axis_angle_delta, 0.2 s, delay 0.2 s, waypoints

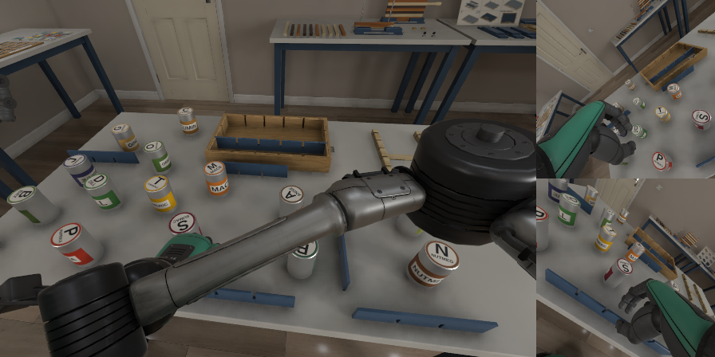R 302 156 879, 1 0 -100, 100 1 1, 17, tips 15 31 124, 24 63 125, 6 62 125, -10 40 66, -21 39 59. L 371 377 1120, 0 0 -100, -100 0 0, 17, tips 15 -31 124, 23 -63 125, 6 -63 125, -10 -41 66, -21 -39 59. Base. Head 7 34. Camera 163 11 1256, 71 10 -70, 12 -99 -2

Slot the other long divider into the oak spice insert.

right position: -0.1 -0.1 -2.3; rotation: 0.72 -0.69 0.09 0.9; gripper: 1.7; thumb: 0.0 0.0 0.0; middle: -0.2 0.0 0.0; ring: 0.0 0.0 0.0; little: 0.0 0.0 -0.1
left position: 0.0 0.0 0.0; rotation: 0.25 0.82 -0.51 0.2; gripper: 1.7; thumb: 0.0 0.0 0.0; index: 0.1 0.0 0.0; ring: 0.0 0.1 0.1; little: 0.0 0.0 0.1
base: 0.0 0.0 0.0
